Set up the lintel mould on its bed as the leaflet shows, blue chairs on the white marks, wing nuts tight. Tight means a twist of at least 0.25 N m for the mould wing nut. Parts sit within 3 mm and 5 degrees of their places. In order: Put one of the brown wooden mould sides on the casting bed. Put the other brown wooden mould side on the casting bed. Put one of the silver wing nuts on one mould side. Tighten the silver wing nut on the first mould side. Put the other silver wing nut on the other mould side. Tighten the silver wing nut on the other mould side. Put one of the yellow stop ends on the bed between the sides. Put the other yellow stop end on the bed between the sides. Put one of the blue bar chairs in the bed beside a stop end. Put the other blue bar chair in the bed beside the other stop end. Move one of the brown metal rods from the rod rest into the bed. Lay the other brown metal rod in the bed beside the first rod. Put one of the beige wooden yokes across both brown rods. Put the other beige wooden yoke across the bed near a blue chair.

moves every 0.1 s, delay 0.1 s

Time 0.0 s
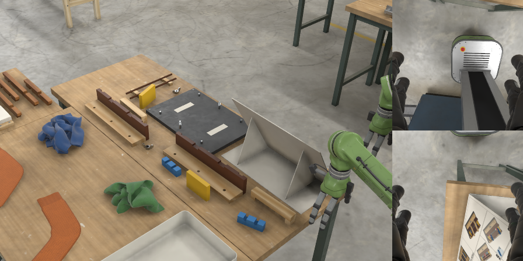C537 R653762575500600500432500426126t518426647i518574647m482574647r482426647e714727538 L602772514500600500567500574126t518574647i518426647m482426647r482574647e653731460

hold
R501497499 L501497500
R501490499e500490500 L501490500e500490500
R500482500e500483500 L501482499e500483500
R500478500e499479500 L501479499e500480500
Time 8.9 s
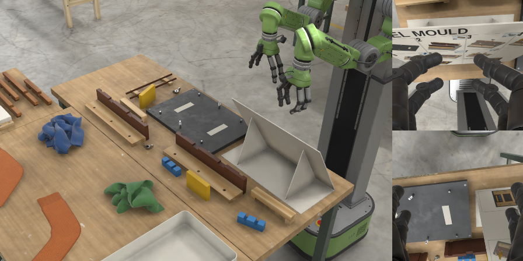C537 R571753692500600500558500419126t518426647i518574647m482574647r482426647e623718743 L582738605488599493442499581037t518527647i518473647m482473647r482527647e650709645

B505489509
hold
hold
hold
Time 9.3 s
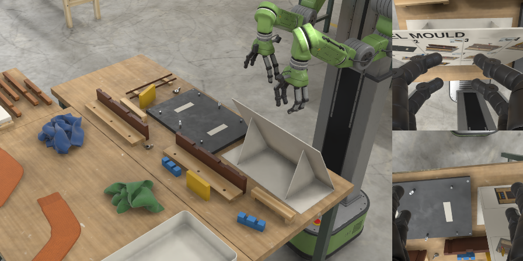C537 R568753692500600500560500420126t518426647i518574647m482574647r482426647e617718745 L580738606488599493440499580037t518527647i518473647m482473647r482527647e647709647

hold
hold
hold
hold
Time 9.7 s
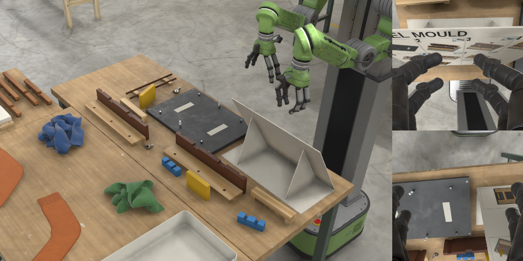C537 R568753691500600500560500420126t518426647i518574647m482574647r482426647e617718745 L581738605488599493440499580037t518527647i518473647m482473647r482527647e647709647

hold
hold
hold
hold
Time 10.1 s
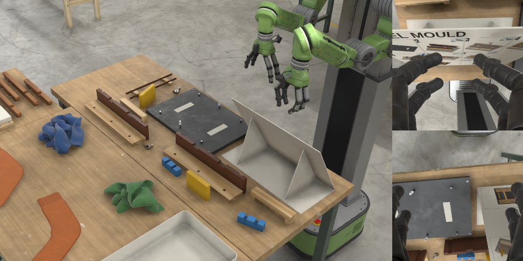C537 R568753691500600500560500420126t518426647i518574647m482574647r482426647e617718745 L581738605488599493440499580037t518527647i518473647m482473647r482527647e647709647

B501498501
B505491504
B510483509
B515474514
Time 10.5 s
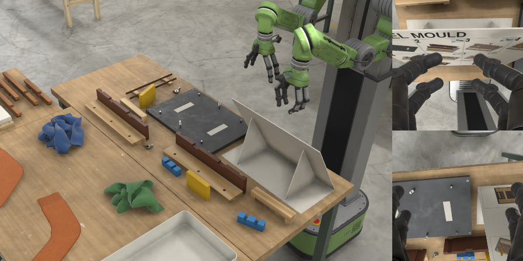C537 R567753691500600500561500420126t518426647i518574647m482574647r482426647e615718745 L580737605488599493439498580037t518527647i518473647m482473647r482527647e646709647

B519466517
B523458521
B527452524
B531448527
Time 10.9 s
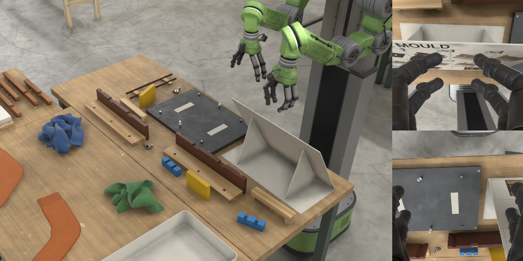C537 R549753694500600500566500424126t518426647i518574647m482574647r482426647e593718750 L568737609488599492434499575037t518527647i518473647m482473647r482527647e630709655

B533445529
B534442531
B535439531
B535439531
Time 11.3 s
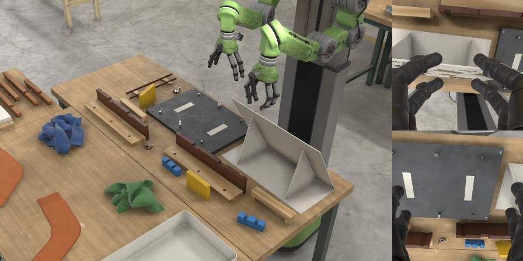C537 R525753694500600500572500431126t518426647i518574647m482574647r482426647e564718754 L551738611489599491428499569037t518527647i518473647m482473647r482527647e609709663

B535440531
B533444530
B531447528
B528452525
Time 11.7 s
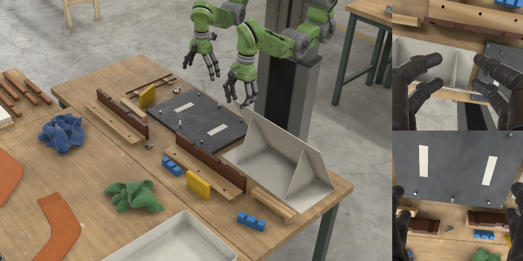C537 R500753693500600500578500437126t518426647i518574647m482574647r482426647e535718756 L534738613491599490422499563037t518527647i518473647m482473647r482527647e588709669

B525458522
B520465518
B516472514
B511480510
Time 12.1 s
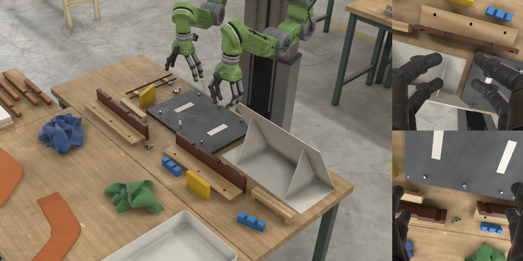C537 R485753691500600500581500442126t518426647i518574647m482574647r482426647e516718756 L523738612491599490419499558037t518527647i518473647m482473647r482527647e575709672

B506489506
hold
hold
hold
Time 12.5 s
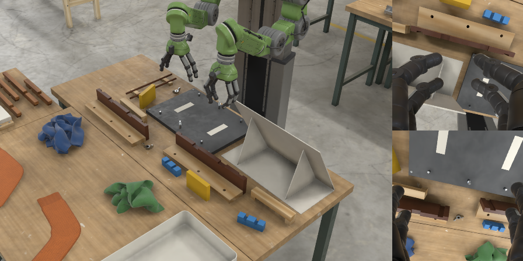C537 R483753690500600500582500443126t518426647i518574647m482574647r482426647e513718756 L522738612491599489418499557037t518527647i518473647m482473647r482527647e572709673

hold
hold
hold
hold
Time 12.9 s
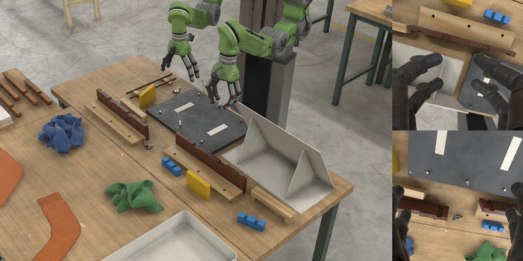C537 R484753690500600500582500443126t518426647i518574647m482574647r482426647e513718756 L523738612491599489418499557037t518527647i518473647m482473647r482527647e572709672

hold
hold
hold
R488505502499492501500t500502500i500498500m500498500r500502500
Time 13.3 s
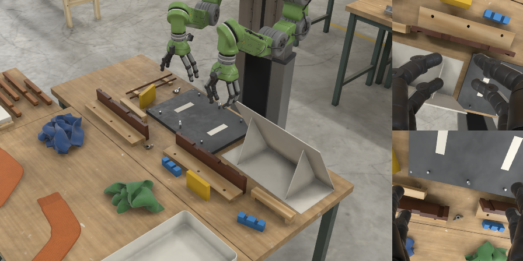C537 R484753690500600500582500443126t518426647i518574647m482574647r482426647e513718756 L522738612491599489418499557037t518527647i518473647m482473647r482527647e572709672

R473511503498484502500t500508500i500492500m500492500r500508500
R460517504498477503500t500512500i500488500m500488500r500512500
R452520505498472505500t500511500i500489500m500489500r500511500
R448522506498469506500t500508500i500489500m500489500r500511500
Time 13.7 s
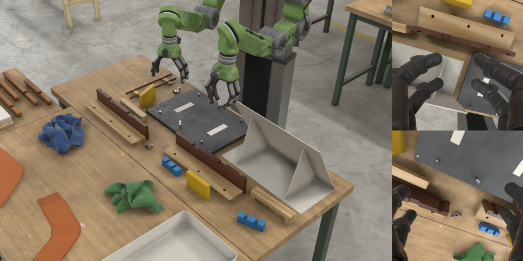C537 R471759691498600498594501466112t518436647i518564647m482564647r482436647e512721754 L522738612491599489418499557037t518527647i518473647m482473647r482527647e572709672

R446523506498467506500t500506500i500489500m500489500r500511500
R446522506498467507500t500505500i500489500m500489500r500511500
R445523506498467508500t500505500i500489500m500489500r500511500
R446525506499468509500t500507500i500489500m500489500r500511500
